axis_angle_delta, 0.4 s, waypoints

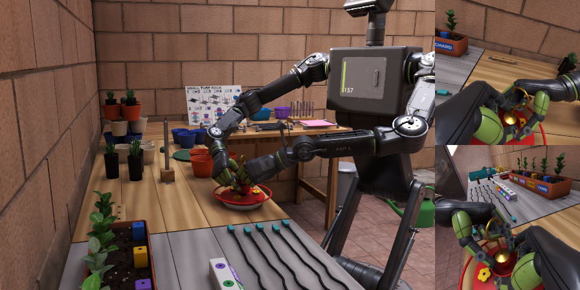R 565 -160 62, -26 66 -70, 93 38 2, 30, tips 15 15 124, 15 75 125, 6 45 63, -10 43 56, -22 42 51. L 563 -154 90, -16 -74 -65, -98 21 0, 15, tips 14 -26 124, 15 -67 126, 6 -45 63, -10 -42 56, -22 -42 51. Base. Camera 1415 611 469, -67 -70 -23, -72 69 0

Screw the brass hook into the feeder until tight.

right position: -0.1 0.0 -0.4; rotation: -0.68 0.71 0.17 0.3; gripper: 1.5; thumb: 0.1 4.0 -1.3; index: 0.6 -3.8 -1.4; middle: 0.0 0.0 0.0; ring: 0.0 0.0 0.0; little: 0.0 0.0 0.0
left position: 0.3 0.4 3.0; rotation: 0.71 -0.42 -0.56 8.7; gripper: 4.4; thumb: 0.1 2.0 0.0; index: 0.0 -2.0 0.0; middle: 0.0 0.1 0.9; ring: 0.0 0.2 0.8; little: 0.1 0.3 0.6
base: 0.0 0.0 0.0
